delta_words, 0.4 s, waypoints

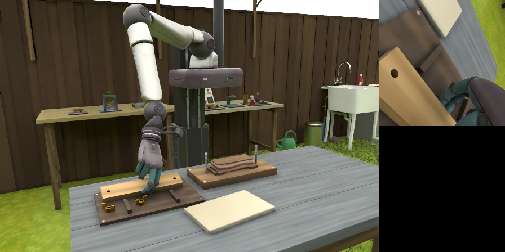R -148 361 814, -43 90 0, 39 18 -90, 52, tips 15 13 124, 23 80 125, 6 80 125, -10 40 61, -21 40 55. Base. Camera 397, 0 21 98, 100 2 0

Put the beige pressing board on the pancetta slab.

R right 45 up 64 away 21 tipnear 2 tipright 1 close 15t502529494i499484497m499485496r500501496l500501497 B500500500
